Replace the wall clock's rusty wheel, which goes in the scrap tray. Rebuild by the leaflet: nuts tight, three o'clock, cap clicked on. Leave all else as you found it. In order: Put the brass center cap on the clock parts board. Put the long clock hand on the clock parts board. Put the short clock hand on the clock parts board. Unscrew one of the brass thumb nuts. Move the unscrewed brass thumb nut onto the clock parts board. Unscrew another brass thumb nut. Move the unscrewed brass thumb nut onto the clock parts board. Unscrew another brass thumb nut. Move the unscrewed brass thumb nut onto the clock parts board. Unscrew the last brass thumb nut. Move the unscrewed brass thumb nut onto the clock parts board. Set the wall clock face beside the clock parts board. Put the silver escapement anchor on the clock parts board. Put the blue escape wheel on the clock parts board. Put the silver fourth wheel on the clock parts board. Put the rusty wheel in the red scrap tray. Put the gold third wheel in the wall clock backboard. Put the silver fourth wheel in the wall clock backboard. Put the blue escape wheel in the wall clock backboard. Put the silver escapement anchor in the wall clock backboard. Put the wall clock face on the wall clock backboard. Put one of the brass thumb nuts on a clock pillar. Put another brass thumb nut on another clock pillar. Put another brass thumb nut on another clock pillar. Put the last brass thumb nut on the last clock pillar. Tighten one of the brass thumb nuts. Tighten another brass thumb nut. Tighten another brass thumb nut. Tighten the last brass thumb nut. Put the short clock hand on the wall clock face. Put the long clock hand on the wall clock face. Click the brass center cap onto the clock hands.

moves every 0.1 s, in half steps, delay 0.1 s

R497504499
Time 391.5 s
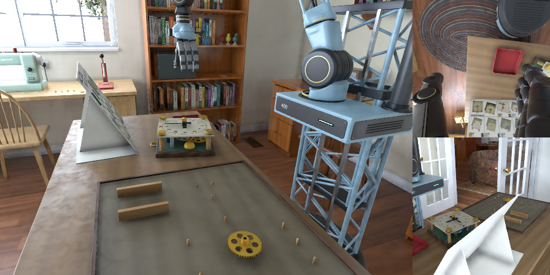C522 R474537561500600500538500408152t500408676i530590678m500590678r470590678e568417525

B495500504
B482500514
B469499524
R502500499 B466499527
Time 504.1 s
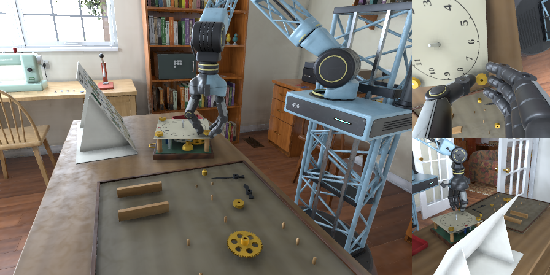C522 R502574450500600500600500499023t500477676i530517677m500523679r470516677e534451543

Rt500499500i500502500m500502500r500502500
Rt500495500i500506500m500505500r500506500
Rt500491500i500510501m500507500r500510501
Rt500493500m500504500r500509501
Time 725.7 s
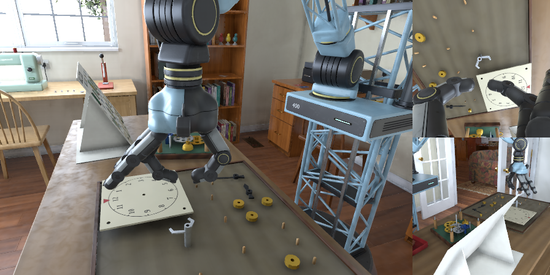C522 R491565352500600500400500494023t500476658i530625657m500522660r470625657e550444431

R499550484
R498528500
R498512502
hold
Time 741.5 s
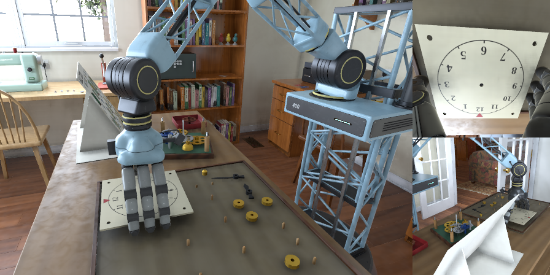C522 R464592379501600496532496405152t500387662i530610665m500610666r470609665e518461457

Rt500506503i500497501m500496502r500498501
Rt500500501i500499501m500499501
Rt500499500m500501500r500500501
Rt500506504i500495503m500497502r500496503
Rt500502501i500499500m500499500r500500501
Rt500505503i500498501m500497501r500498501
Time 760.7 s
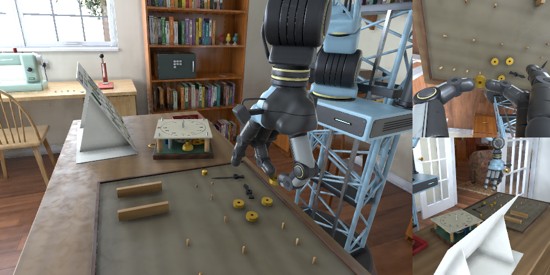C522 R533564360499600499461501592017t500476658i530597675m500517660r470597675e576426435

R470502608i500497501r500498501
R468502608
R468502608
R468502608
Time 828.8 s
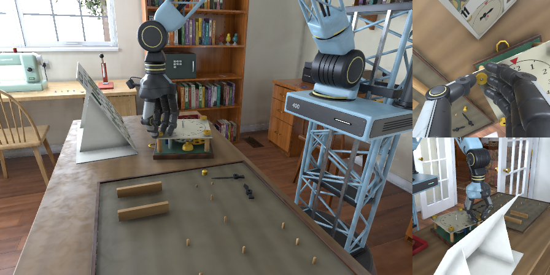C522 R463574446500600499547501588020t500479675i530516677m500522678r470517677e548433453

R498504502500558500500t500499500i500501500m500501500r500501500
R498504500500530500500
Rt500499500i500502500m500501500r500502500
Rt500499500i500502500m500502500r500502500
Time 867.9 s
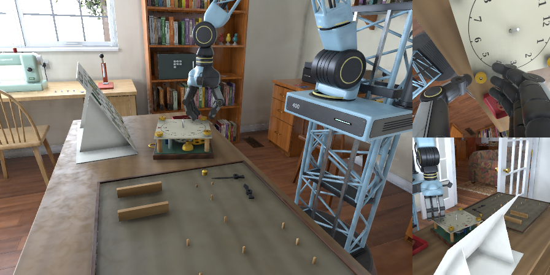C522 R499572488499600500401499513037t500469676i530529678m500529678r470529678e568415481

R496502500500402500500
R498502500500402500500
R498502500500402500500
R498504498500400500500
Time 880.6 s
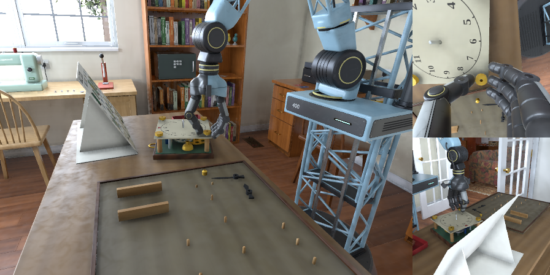C522 R502574450499600500600501501024t500475676i530521678m500523678r470521678e565417479

Rt500503499m500498499
Rt500505498i500499499m500497499r500499499
Rt500507498i500498499m500496499r500498499
R498502500500502498500t500506498m500496499
R498502500500504498500t500507498i500498500m500495499r500498500
R498502498500508500500i500498500r500498500
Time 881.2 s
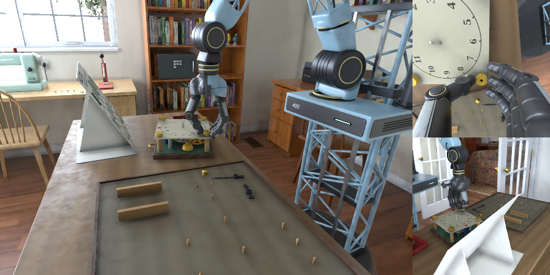C522 R502574450500600500600500500021t500477675i530519677m500522678r470519677e564417479

R498502498500516500500m500494499
R500502500500532500500i500498499r500498499
R498502500500550500500m500493498e535486490
R498502498500574500500i500499500r500499500
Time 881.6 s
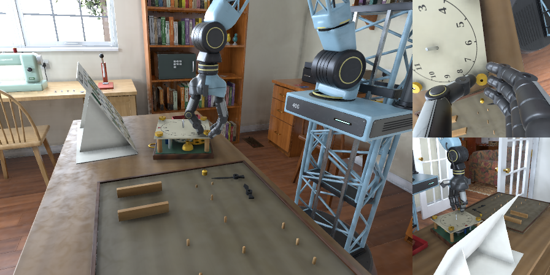C522 R502574450500600500599500484021t500478675i530517677m500522679r470517677e565417478

R498502498500592500500
R498504498500600500500
R498502498500600500500t500507498
R498502498500600500500i500499500r500499500
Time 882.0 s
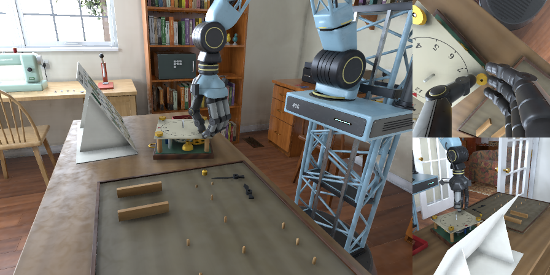C522 R502574450500600500570500429020t500478675i530517677m500522678r470517677e567417473

R498502498500600500500
R498502498500600500500m500493498
R498502498500602500500
R498502498500602500500e535490480
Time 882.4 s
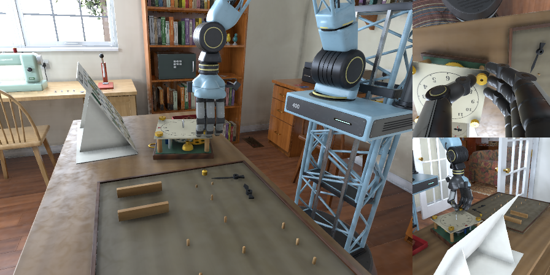C522 R502574450500600499507500400020t500478676i530516677m500522678r470516677e568417468

R496502498500600500500
R496504498500600500500
R496504498500600500500
R496502498500600500500
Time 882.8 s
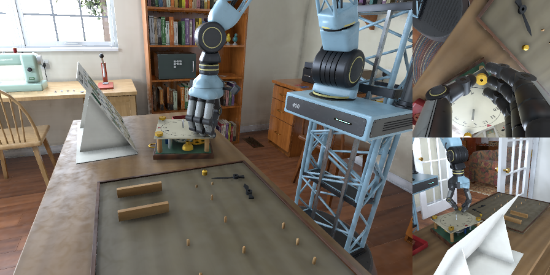C522 R502574450500600499440499420020t500478676i530516677m500522678r470516677e570417462

R496502498500600500500
R496502500500602500500
R496502500500602500500
R496504500500602500500e535494478
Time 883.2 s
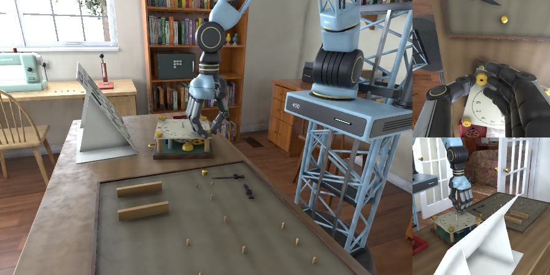C522 R502574449500600499402500478020t500478676i530516677m500522678r470516677e572418456

R496504500500602500500
R496502500500604500500
R496502500500604500500
R496504500502606500500
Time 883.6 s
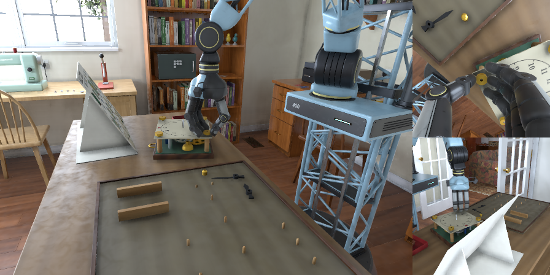C522 R502574449500600499412500548020t500478676i530516677m500522678r470516677e575420449

R496504500502606500500m500492498
R496502502500606500500
R496502502500606500500e536504466
R498504502500606500500
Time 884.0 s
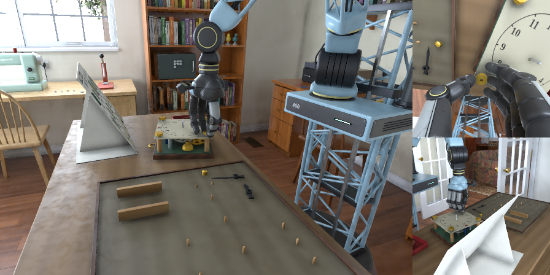C522 R502574449500600499468501595020t500478676i530516677m500522679r470516677e578423440

R498504500500608500500m500493498
R498504502500610500500i500499500r500499500e539516452
R498504500500608498500t500506498m500494498
R498504500502592498500t500503499i500499500m500498499r500499500
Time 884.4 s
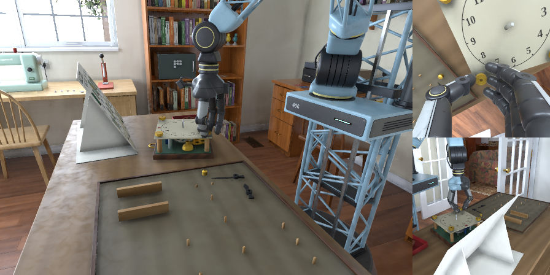C522 R502574449500600499542501591020t500477676i530515677m500521679r470516677e581428428

R498502500502570500500t500499500i500501500m500501500r500501500
R498502500500540500500i500502500r500502500
R498504500500516500500t500499500m500501500
Rt500499500i500502500m500501500r500502500
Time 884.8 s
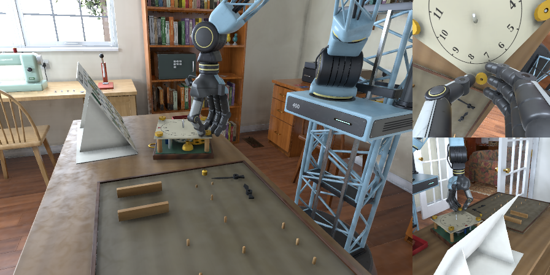C522 R502574449500600499576501565023t500476676i530516677m500523679r470516677e583434419

Rt500497500i500504500m500503500r500504500
Rt500493500i500509501m500506500r500508501
R496502500500500500500t500492500i500510501m500506500r500510501
Rt500495500i500508501m500505500r500508501
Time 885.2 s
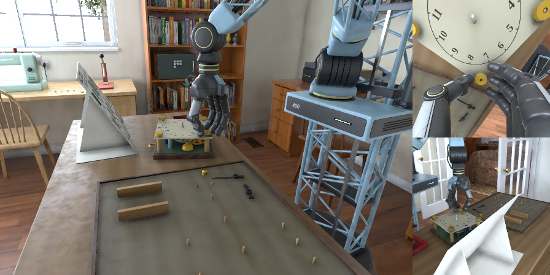C522 R502574449500600500576500565031t500472676i530522677m500526679r470522677e583434419

Ri500505500m500502499r500505500
R498504500r500503500
R498502500500492500500
R498500500500474500500
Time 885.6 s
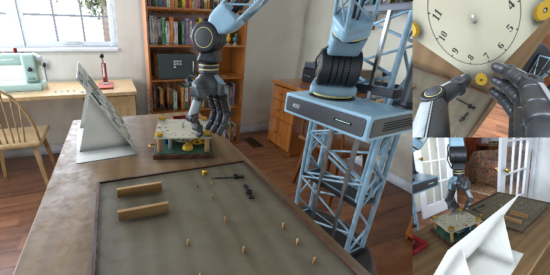C522 R502574449500600499576500565037t500469676i530528678m500529678r470528678e583434419

R496496500500446500500
R496496500500418500500
R496498500500400500500
R498500500500392500500
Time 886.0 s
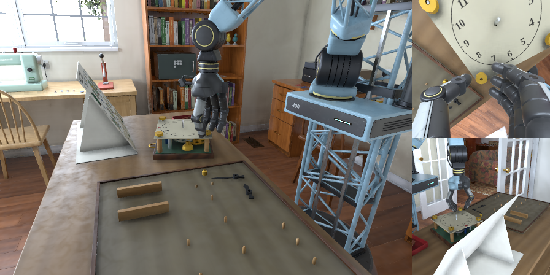C522 R502573449500600499542501591037t500469676i530528678m500529678r470529678e582430425

R498502500500392500500
R498502500500392500500e508460571
R496502500500392500500
R498502498500394500500
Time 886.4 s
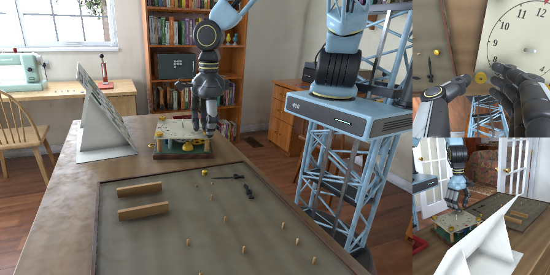C522 R502573449500600499468501595037t500469676i530529678m500529678r470529678e579424437

R498502500500396500500
R498502500500396500500
R496504498500396500500
R496502500500396500500
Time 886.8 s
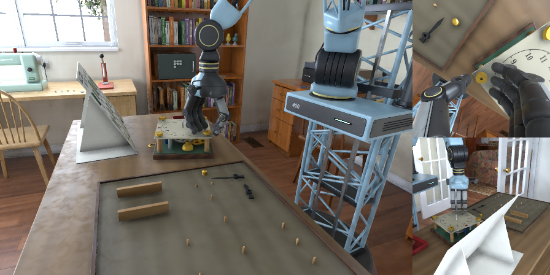C522 R502572449500600500412500548037t500469676i530529678m500529678r470529678e576420447

R498502500500396500500
R498502500500398500500e513480549
R498504500500398500500
R498504500500400498500
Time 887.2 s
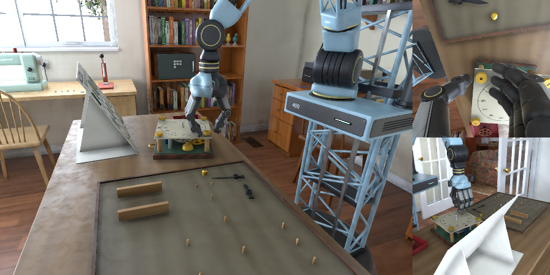C522 R502572449499600500402499478037t500469676i530529678m500529678r470529678e574418455

R498502500500400498500
R496502500500402500500
R498502498500402500500
R498504500500402500500
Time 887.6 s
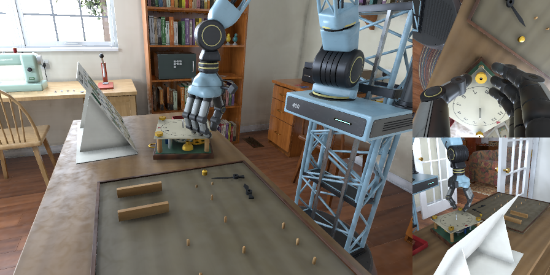C522 R502572449500600500440500420037t500469676i530529678m500529678r470529678e572417461

R498504500500400500500
R498504500500400500500e518486535
R498502500500402500500
R496502500500402500500
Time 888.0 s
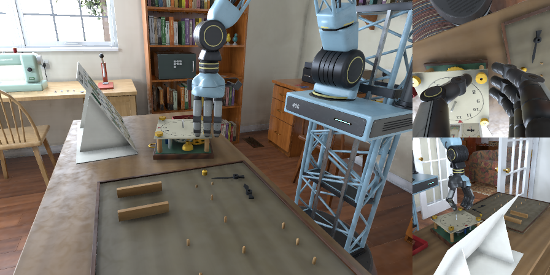C522 R502572449500600500514500401037t500469676i530529678m500529678r470529678e570417467

R496502500500400500500
R496502500500400500500
R498504498500402500500
R498506500500402500500
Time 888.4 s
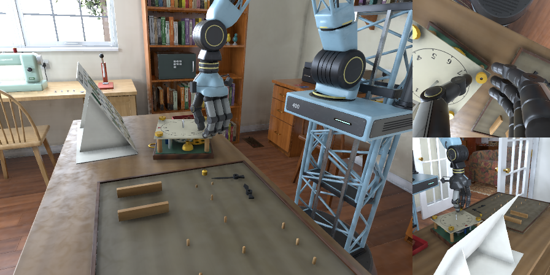C522 R502572449499600500569500427037t500469676i530529678m500529678r470529678e568416472

R498508500500406500500t500504499i500497500m500497500r500497500
R498508500500412500500t500508499i500494500m500493500r500493500
R498508498500428500500t500511500i500491500m500490500r500490500e517490519
R498506498500450500500t500502500i500500501m500499500r500499500
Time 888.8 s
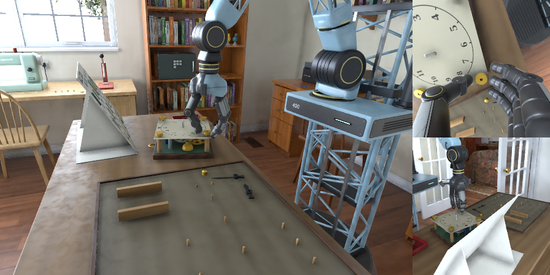C522 R502573449499600500599501483029t500473676i530525678m500525678r470525678e566417476

R498504498500472498500t500504499i500498500m500498500r500498500
R498504500500488498500t500506498i500498499m500498499r500499499
Rr500497499
Rt500507498i500496499m500496499r500496499
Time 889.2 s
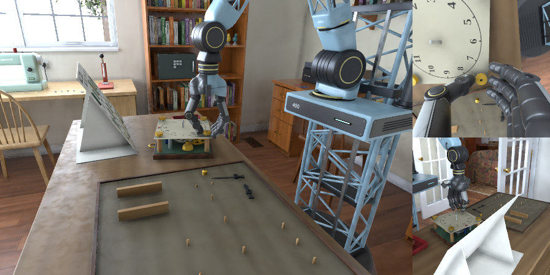C522 R502574449500600500600500501022t500477675i530521677m500523678r470521677e565417477

hold
R500504500500502500500
R500504500500506500500t500506498m500495499
R500504498500514500500i500499500r500499500
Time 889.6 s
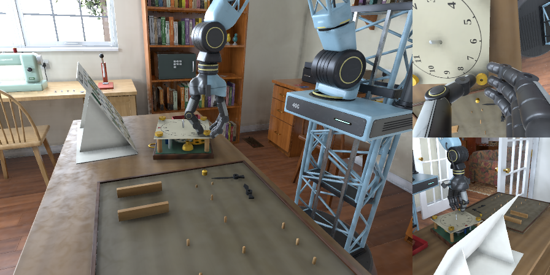C522 R502574450500600500600500500022t500478675i530519677m500523678r470519677e565417477

R498504498500532500500
R498504498500552500500
R500502500500576500500t500507498
R500502500500592500500
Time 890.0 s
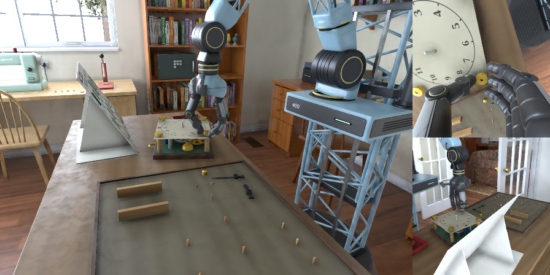C522 R501574449499600500597500474021t500478675i530518677m500523678r470518677e565417476

R500502500500600500500
R500504500500602498500m500495499
R500504498500602498500
R498504498500602500500i500499500
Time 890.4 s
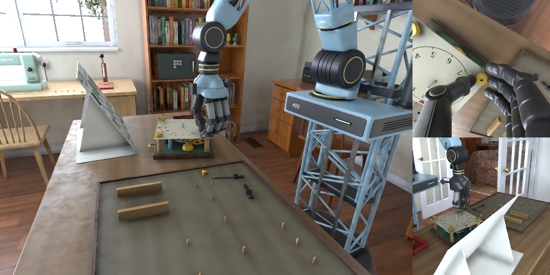C522 R502574450500600499558500418021t500478675i530518677m500523678r470518677e567417471

R498504498500602500500m500494498r500499500
R498504498500602500500e537490480
R498504498500602498500
R498502496500600500500
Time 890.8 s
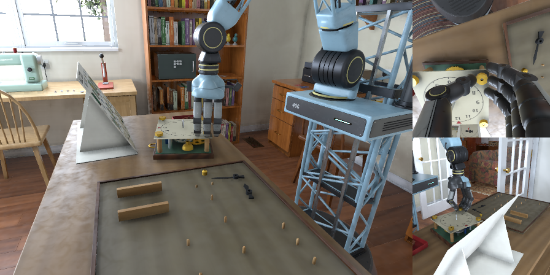C522 R502574450500600500482500402020t500478675i530517677m500522678r470517677e570417464

R498504498500600500500
R498504498500602500500
R496504498500602500500
R496502498500602500500
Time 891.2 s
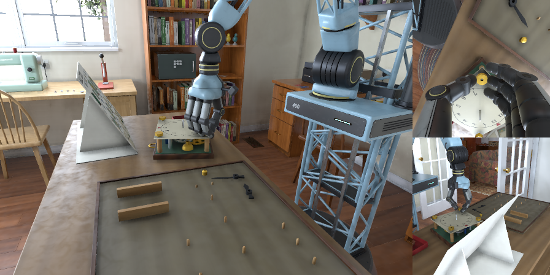C522 R502574450500600500428500431020t500479675i530517677m500523678r470517677e571418460

R496502498500602500500e535492480
R496504498500600500500
R496504498500600500500
R496504500500604500500
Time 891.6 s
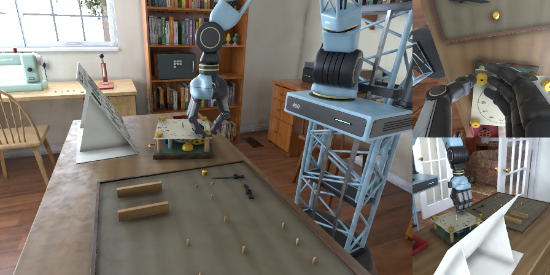C522 R502574449500600500400500494020t500479675i530517677m500523678r470517677e573419453

R494504498500606500500
R494504498500606500500
R494504500502606500500e538500468
R496504500502606500500
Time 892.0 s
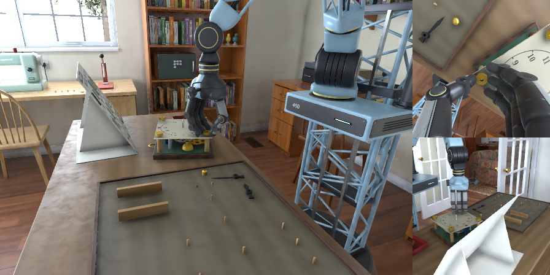C522 R502574449500600499422501563020t500479675i530517677m500523678r470517677e576421446

R496504500502604500500
R496504502500606500500e536504464
R496504502500608500500
R496504502500610500500
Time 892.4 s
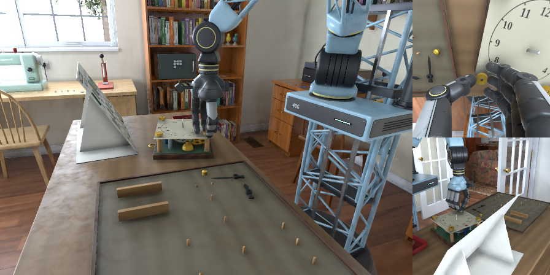C522 R502574449500600499485501599020t500478675i530517677m500522678r470517677e579425435

R496504502502608500500
R496504502502606500500t500505499m500495499
R498504502502590500500t500502499m500498499e537518456
R498504502500572500500t500499500m500501500
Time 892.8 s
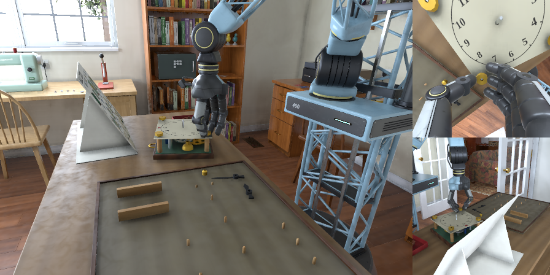C522 R502574449500600499557501582021t500478675i530517677m500523678r470517677e582431424

R498504502500544500500i500501500r500501500
Ri500502500m500501500r500502500
Rt500499500m500501500
Rt500498500i500503500m500503500r500503500
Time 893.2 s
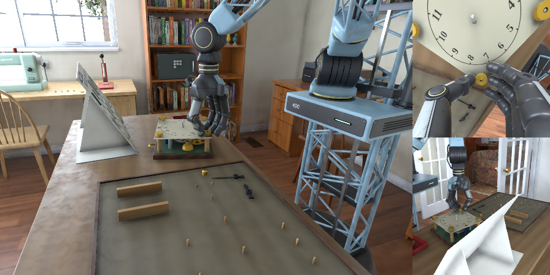C522 R502574449500600499576501565023t500476676i530518677m500523678r470518677e583435417

Rt500494500i500507501m500506500r500508501
Rt500492500i500509501m500506500r500509501
Rm500503500r500508501
Rt500497500
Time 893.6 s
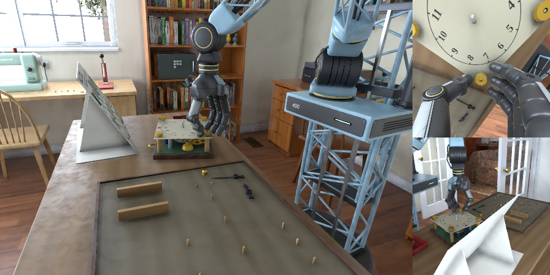C522 R502574450500600499576501565035t500471676i530525678m500529678r470525678e583435417

R496502498500494500500i500503500
R498498498500476500500
R498496500500450500500r500501500
R498496500500422500500
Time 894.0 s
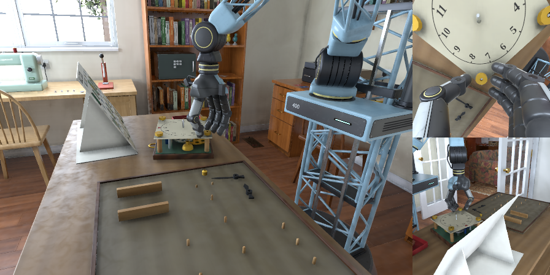C522 R502574449500600499569501573037t500469676i530529678m500529678r470528678e583434419

R496498500500402500500
R496500500500392500500
R496500500500390500500e508454575
R496502500500392500500
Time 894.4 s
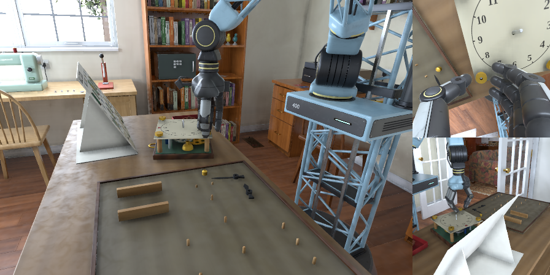C522 R502573449500600499507501600037t500469676i530529678m500529678r470529678e581427430

R498502498500392500500
R498502500500394500500
R498502500500394500500
R496504500500396500500
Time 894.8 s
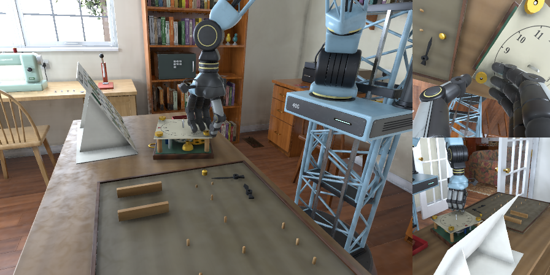C522 R502573449500600500437500578037t500469676i530529678m500529678r470529678e578422441

R496502500500396500500
R496502500500398500500
R498502500500398500500e513476553
R498504500500398500500
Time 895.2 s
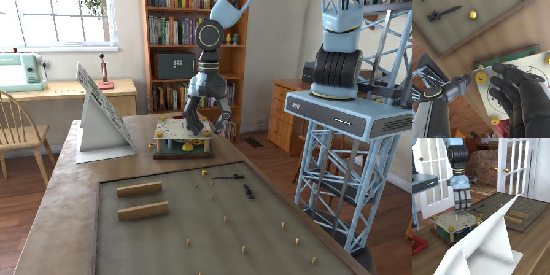C522 R502573449500600500401500516037t500469676i530529678m500529678r470529678e575420450

R498502500500398500500
R498502500500398500500
R498502500500400498500
R498504498500402498500
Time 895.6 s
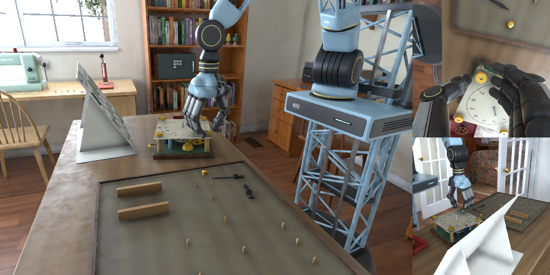C522 R502572449500600500420499440037t500469676i530529678m500529678r470529678e573418459

R496502500500402500500
R498502500500400500500e518484539
R498502500500400500500
R498504498500402500500
